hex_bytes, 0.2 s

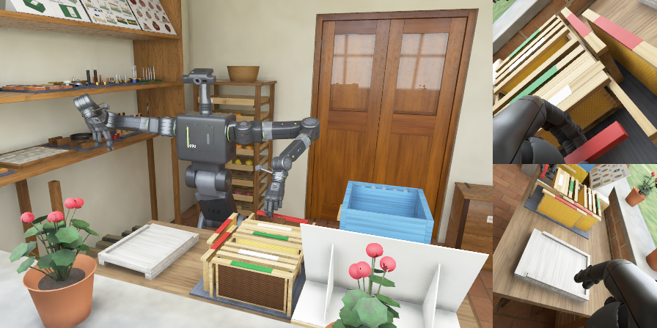R -666 380 1614, 0 100 0, 79 0 -62, 96, tips 15 -12 123, 23 106 124, 6 106 125, -10 40 66, -21 39 60. L 111 623 1410, 1 100 4, 35 -4 94, 13, tips 15 -31 124, 24 -59 125, 6 -59 126, -11 -42 56, -22 -42 51. Base. Camera 785, 0 27 96, 100 -1 0

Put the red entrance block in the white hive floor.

8057FE7FE8008008000008008008008008008008008008008008008008008008008DD7946E3800800800FFF800800800800800800800800800800800800800800800800800800
